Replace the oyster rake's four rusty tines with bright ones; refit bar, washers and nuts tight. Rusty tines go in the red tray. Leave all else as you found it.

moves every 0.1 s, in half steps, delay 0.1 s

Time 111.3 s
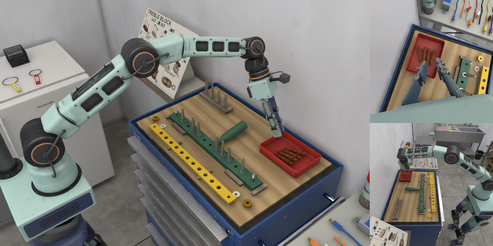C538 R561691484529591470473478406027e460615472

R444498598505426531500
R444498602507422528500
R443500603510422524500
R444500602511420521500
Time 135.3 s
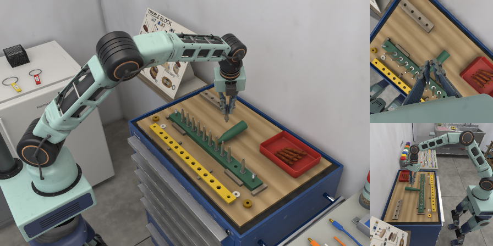C538 R526690502499597526600500504010e454598441

R543502391500488500500e515520450
R538502393499490498500e509518453
R528504396499490498500
R516506404500490500500
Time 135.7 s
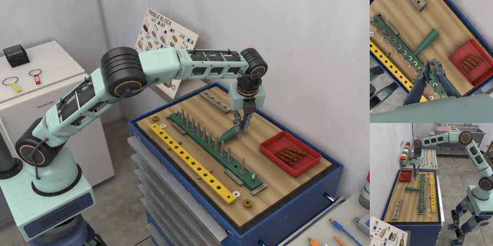C538 R535690479497597526599500514010e458602429

R495514424500494500500
R474520444498496501500
R462526461
R463532472
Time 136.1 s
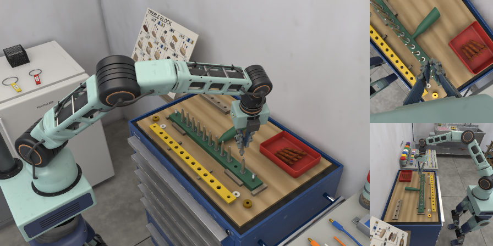C538 R531694463495596526598500518010e454601419

R476532483
R490524494
hold
R500504500
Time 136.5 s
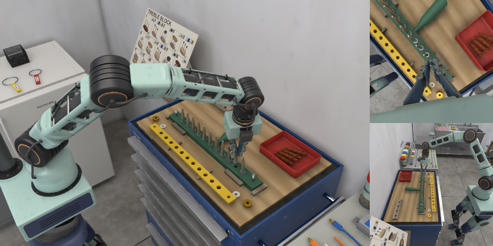C538 R528699460495597526598501518010e453600417

hold
hold
R501504502
R501510502
R500518500
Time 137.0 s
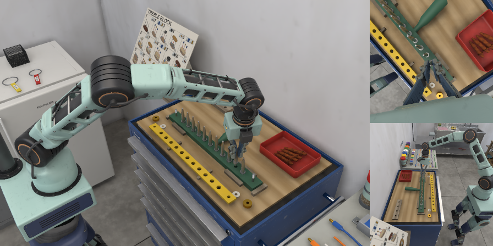C538 R528700461495597525598501518010e454601417

R500522500
R500520500
R502514499
R500506500
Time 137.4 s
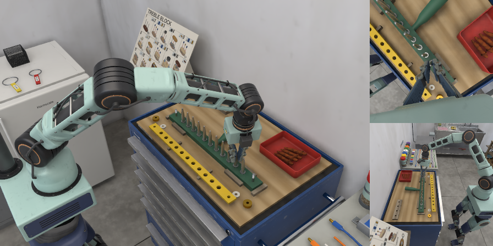C538 R528705460495597525598501518010e455602417

R500502500
hold
hold
R500502500500500500513
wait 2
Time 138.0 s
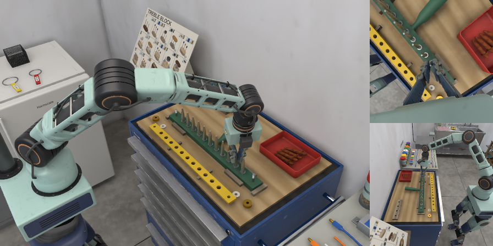C538 R528705460495597526598500518010e455602417

hold
hold
hold
R500492500
R500478500
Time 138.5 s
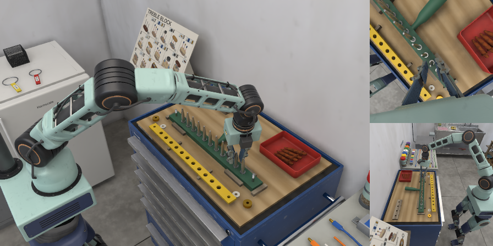C538 R528705460495597526598500518024e455602417

R499460498
R497442499
R483440506497496499526
R459454516494490496500
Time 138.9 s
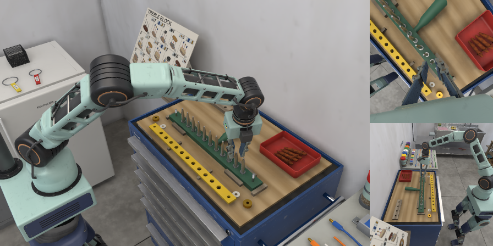C538 R528695460495597525598500518024e451597418

R428474526490484494500
R403488534487478493500
R389496538486476494500
R386500540487474496500
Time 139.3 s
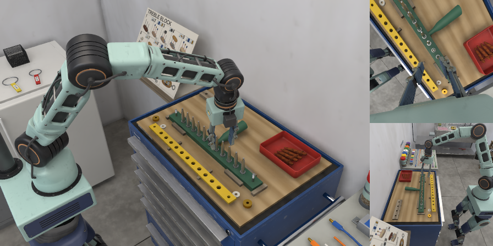C538 R510690466497598517595497531050e436584424

R399514536487474496500
R421534529485474497500
R444554522486476498500
R471564515488478499500
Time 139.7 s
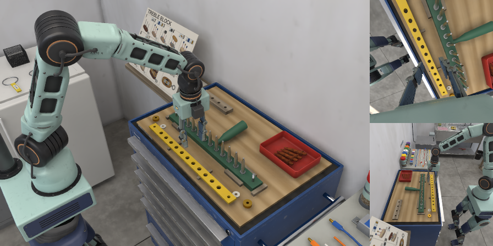C538 R492693472499600507588497547050e427579430

R488560506491484500500
R496542502495490498500e530516501
R498522501
R500508500500498500500
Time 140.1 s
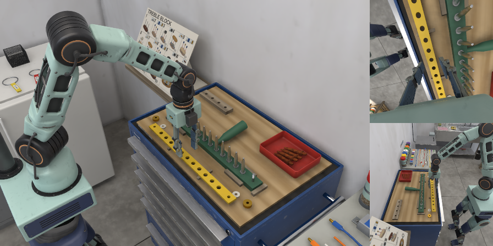C538 R487706474500600500581500558050e433582431

hold
hold
hold
R500506500
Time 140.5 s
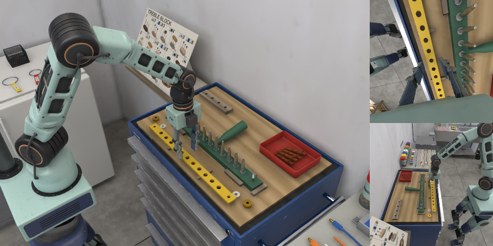C538 R487706474500600500581500559050e433582431

R502516499
R500528500
R500532500
R500526500
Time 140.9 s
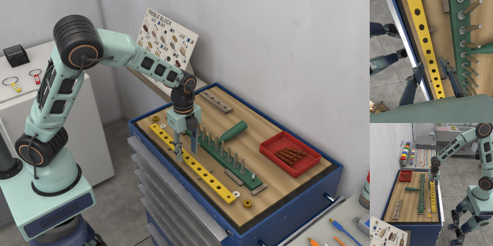C538 R488711474500600500581500559050e437584432

R500516500
R500508500
R500502500
hold
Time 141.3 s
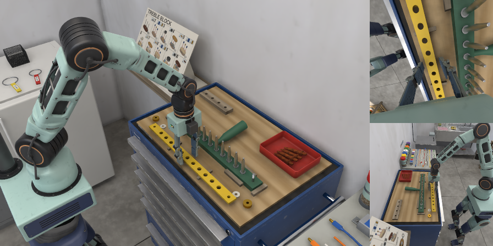C538 R487714474500600500581500559050e438585432

R500500500500500500460
R500500500500500500460
R500500500500500500460
R500500500500500500461
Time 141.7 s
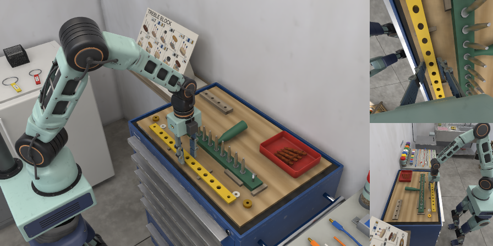C538 R487714474499600500581500559032e438585432

hold
hold
hold
hold
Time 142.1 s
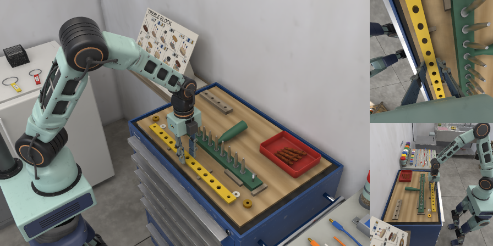C538 R487714474499600500581500558031e438585432

R500488500
R500472500
R500446500
R500420500
R507410505
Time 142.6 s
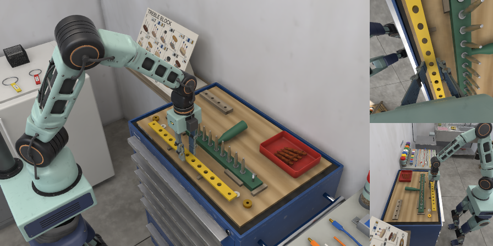C538 R487706474499600500581500559031e432581431

R517416511
R535434525
R552452536
R562474542499502498500
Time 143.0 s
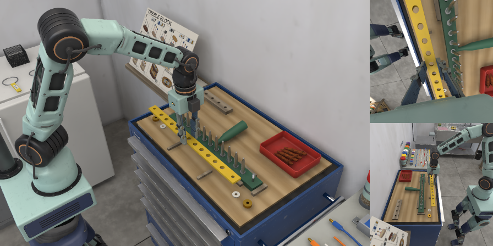C538 R491692477499600500581500559031e429579432

R565490543
R558502540
R549510534
R528512519502500499500
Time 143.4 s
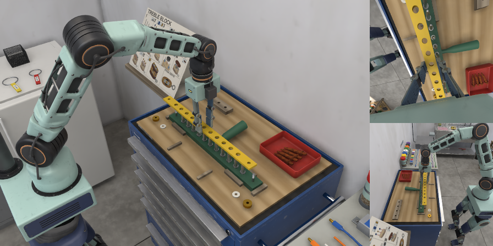C538 R505690486499600499581501558031e441586436

R511510508
R500504500
hold
hold
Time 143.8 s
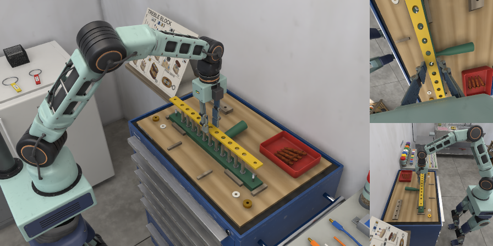C538 R508693489500600500581500558031e445590438

hold
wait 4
R497500499
R496508500
R497518499
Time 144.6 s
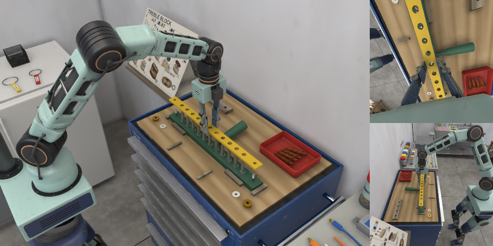C538 R508695489500600500581500558031e446590438

R499524498
R500528500e515512495
R498526501
R500524500
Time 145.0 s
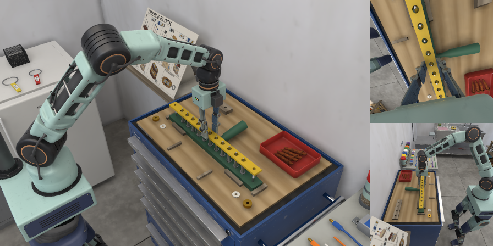C538 R508700489500600499581501558031e448592437

R498526501
R497526499
R499526498
R499520498
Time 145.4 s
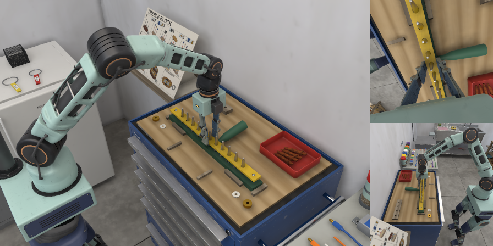C538 R508708489500600500581500558032e451594438

R500514500
R500506500
hold
hold
R500494500
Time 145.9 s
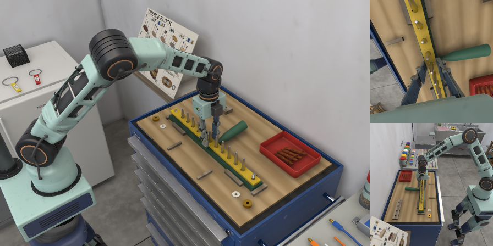C538 R508709489500600500582500558031e452595438

R500484500
R499474498
R498470501
R500486500
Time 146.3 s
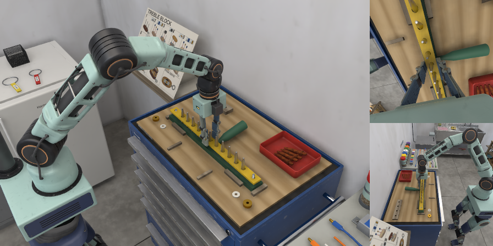C538 R508707489500600500581501558031e451594438

R500504500
R499514498
R498514501
R498514501503500501500
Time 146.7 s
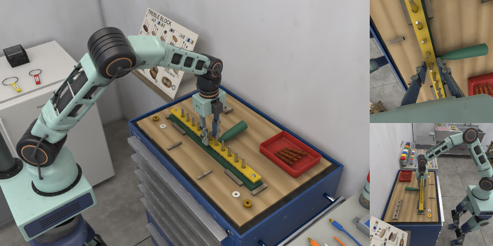C538 R508707489500600499581500558032e451594438

R498518501
R498520501
hold
hold
R498508501
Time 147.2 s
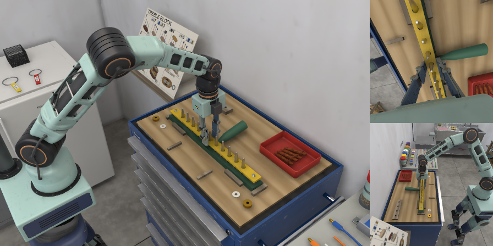C538 R508707489501600500581499558031e451594438

R498496501
R498486501
R498480501
R500486500
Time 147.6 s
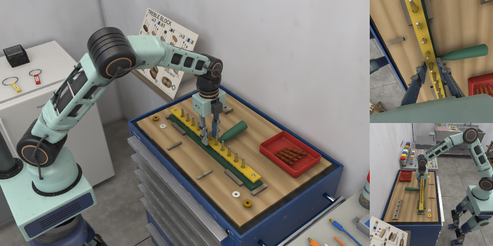C538 R508707489500600500581500558031e451594438

R500502500500502500500
R500512500
R500514500
R499512498
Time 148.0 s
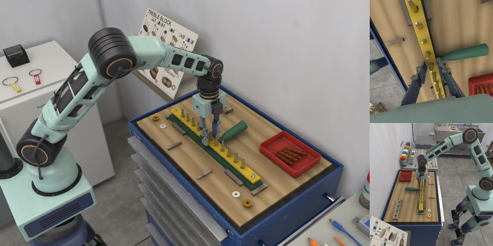C538 R508708489499600500582500557031e451594438

R499510498
hold
hold
R497494499
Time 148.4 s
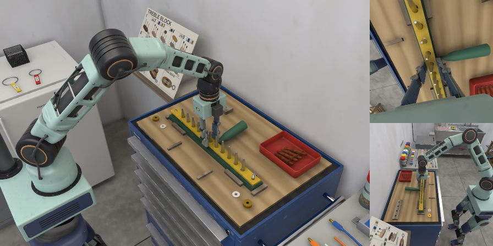C538 R508709489500600501582500557031e452595438

R497484499
R500474500
R500470500
R499486498499500498500
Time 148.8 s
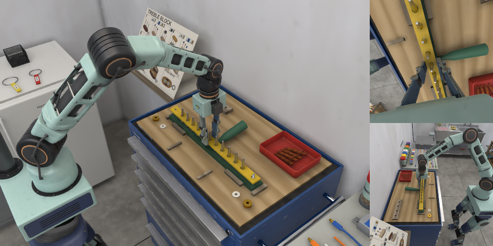C538 R508706489500600500582500557031e450594438

R500504500
R500512500
R500514500
R497512499
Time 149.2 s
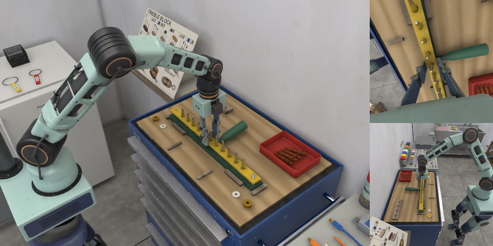C538 R508709489500600500582500557031e451594438

R498508501
R500502500
hold
hold
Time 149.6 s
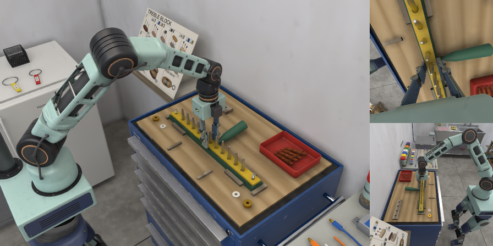C538 R508710489500600499582500557031e452595439

R500500500503498501512
hold
hold
hold
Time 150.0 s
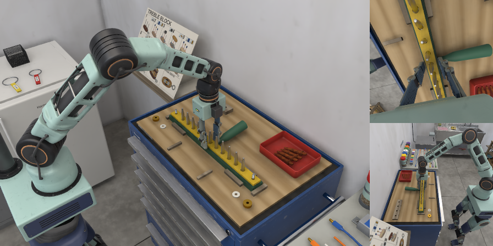C538 R508710489500600500581500558044e452595439

R498500501500502500500
R498488501500506500500
R498472501500510500500
R498446501500518500500
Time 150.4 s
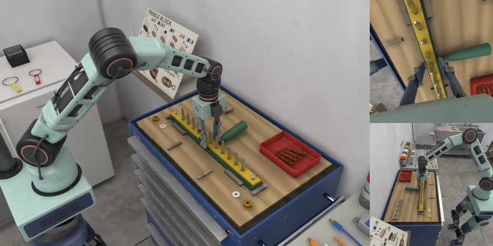C538 R508708489500600500584500555044e450594439

R495426503500526500490
R482422514500532500500
R464434525499536503500
R442458545499540503500e461472520
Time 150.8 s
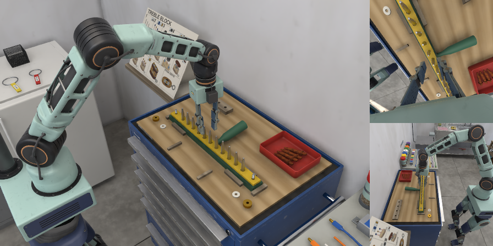C538 R505694491501600500593499537034e444588440

R424482559500538500500e461476524
R416496568500538500500
R410498570501538502500
R411500572501538502500
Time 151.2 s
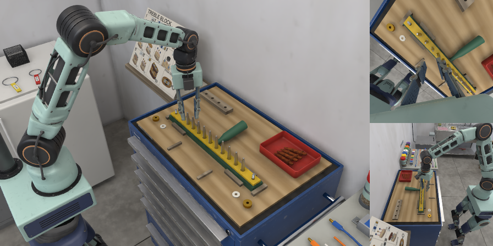C538 R487690506500600500600500505034e433582447

R412500570501538502500
R420506563501538502500
R433518554500536500500
R451544541501536502500
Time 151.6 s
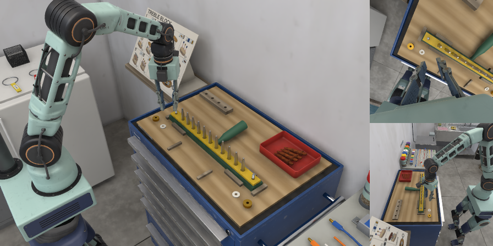C538 R471690518500600500598500480034e428580452

R465568529501538502500
R480572514501534502500
R492562506502524499500
R498544501502516499500
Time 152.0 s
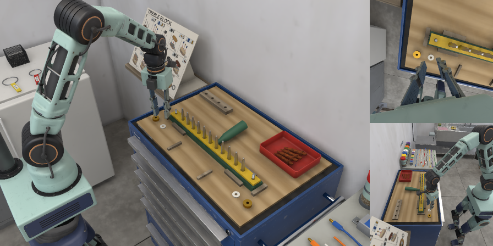C538 R464705523500600500589500455034e431583461

R498526501500510500500
R500512500
hold
R500500500
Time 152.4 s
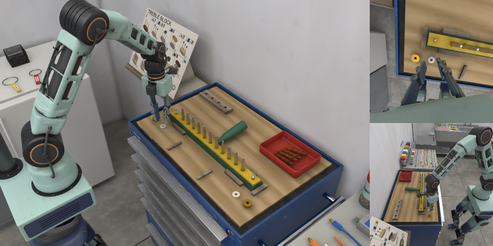C538 R464709523500600499587500451034e432584462

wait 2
R500506500
R500516500
R500528500
R501532502
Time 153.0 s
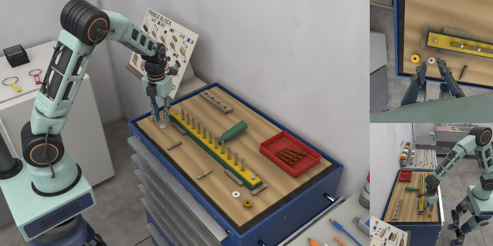C538 R464711523500600499587500451034e434585464

R501524502
R500516500
R500508500502500499500
hold
